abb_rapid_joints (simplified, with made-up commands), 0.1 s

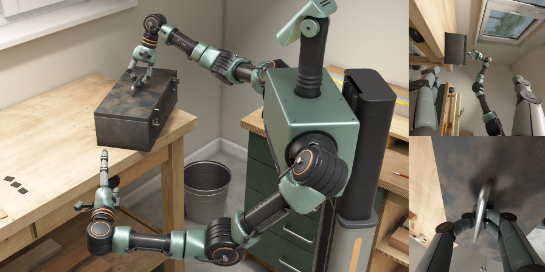R joints 41 63 61 -116 101 -20, 520 -652 1046, 33 15 -93, -94 9 -32, 0, tips 0 -2 143, 12 1 144, -12 1 144. L joints 34 -9 62 90 -87 99, 585 -77 1040, -3 -99 14, 6 14 99, 126, tips 0 75 145, 12 -74 147, -12 -74 147. Torso joints 698. Camera 421 1223 1969, -7 -85 -53, -100 8 1
T_ROB_R: MoveAbsJ [41.4,63.0,60.6,-115.9,100.5,-19.8], v10, fine, tool0;
T_ROB_R: g_MoveTo 0.0;
T_ROB_R: Set_thumb [0.0,-1.8,143.2];
T_ROB_R: Set_index [11.5,1.2,144.1];
T_ROB_R: Set_middle [-11.5,1.2,144.5];
T_ROB_L: MoveAbsJ [34.2,-9.3,62.2,90.0,-86.7,99.2], v10, fine, tool0;
T_ROB_L: g_MoveTo 126.1;
T_ROB_L: Set_thumb [0.0,75.1,145.4];
T_ROB_L: Set_index [11.5,-74.1,146.5];
T_ROB_L: Set_middle [-11.5,-74.1,146.5];
Set_torso [697.9];

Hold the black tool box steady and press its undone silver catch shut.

T_ROB_R: MoveAbsJ [42.5,63.6,61.6,-115.7,102.0,-19.1], v80, fine, tool0;
T_ROB_R: Set_thumb [0.0,16.2,131.2];
T_ROB_R: Set_index [11.5,-10.8,137.2];
T_ROB_R: Set_middle [-11.5,-11.1,138.3];
T_ROB_L: MoveAbsJ [34.0,-9.2,62.6,90.2,-86.7,99.3], v20, fine, tool0;
